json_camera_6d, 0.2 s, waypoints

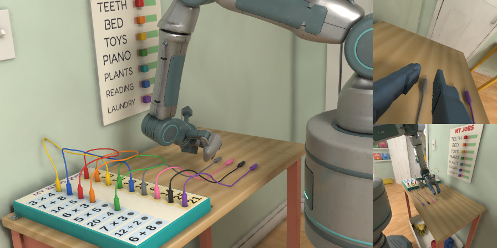R 86 58 1438, 61 19 77, 77 5 -63, 28. Base. Camera 535, -5 -96 -29
{"arm": {"position": [0.086, 0.058, 1.438], "rotation": [0.157, -0.981, 0.118, 0.773, 0.048, -0.632], "gripper": 0.028}, "base": [0.000, 0.000, 0.000]}

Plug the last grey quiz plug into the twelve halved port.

{"arm": {"position": [0.095, 0.073, 1.452], "rotation": [0.099, -0.991, 0.095, 0.817, 0.027, -0.577], "gripper": 0.028}, "base": [0.000, 0.000, 0.000]}
